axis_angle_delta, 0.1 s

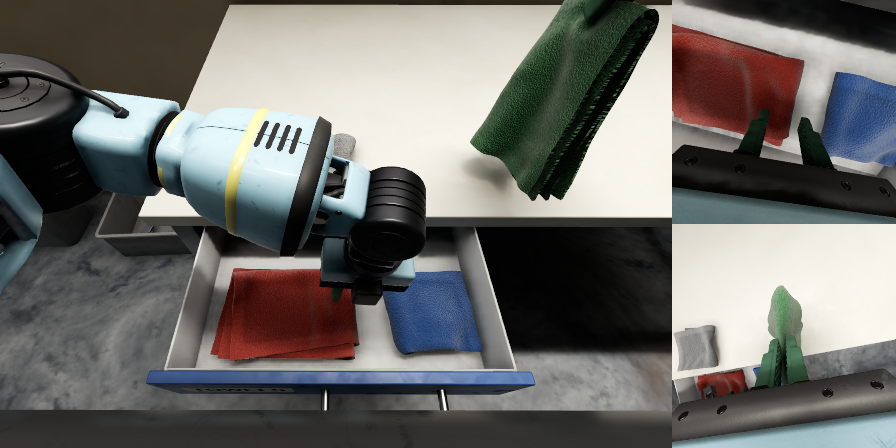R 580 -276 1064, 37 1 -93, 1 -100 0, 8. L 394 -24 751, 1 13 -99, -1 -99 -13, 38. Base. Head 0 56. Camera 213 0 1207, 56 0 -83, 0 -100 0

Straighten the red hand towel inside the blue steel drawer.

right position: 0.0 0.0 0.0; gripper: 0.4
left position: 0.0 -1.8 0.4; rotation: -0.99 0.12 -0.01 4.1; gripper: 4.1
base: 0.0 0.0 0.0
head: 0.1 0.0
